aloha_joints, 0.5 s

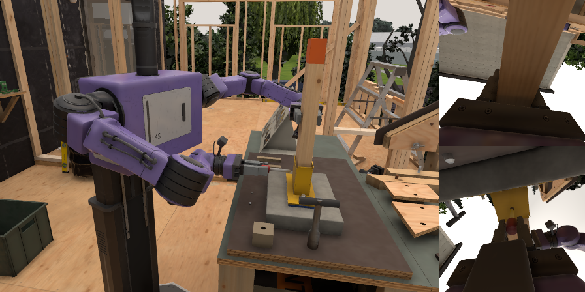R joints 72 -4 63 114 -158 -129 -29, 369 155 130, 93 38 0, -38 93 0, 22. L joints 134 88 40 122 18 -40 -91, 480 184 299, 38 -93 1, 93 38 0, 42. Torso joints 773. Base. Camera 703 -625 504, -51 79 -34, 84 54 1
[2.335, 1.538, 0.705, 2.131, 0.308, -0.705, -1.581, 0.45, 1.265, -0.067, 1.105, 1.985, -2.750, -2.247, -0.505, 0.24, 0.773, 0.000, 0.000, 0.000]

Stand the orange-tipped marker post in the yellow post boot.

[2.305, 1.524, 0.685, 2.123, 0.347, -0.709, -1.646, 0.34, 1.266, -0.068, 1.104, 1.984, -2.750, -2.246, -0.504, 0.00, 0.773, 0.000, 0.000, 0.000]
